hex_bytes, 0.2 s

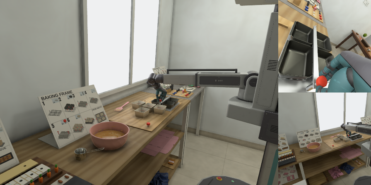R 207 476 1605, 0 100 0, 84 0 54, 19, tips 15 30 122, 24 64 123, 6 63 124, -8 28 64, -17 31 56. Base. Camera 570, 1 25 97, 100 -4 0

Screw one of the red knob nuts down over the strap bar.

8058007FE8007F835FCA57FA7DF80780381E80A800814807800800800800800800800800800
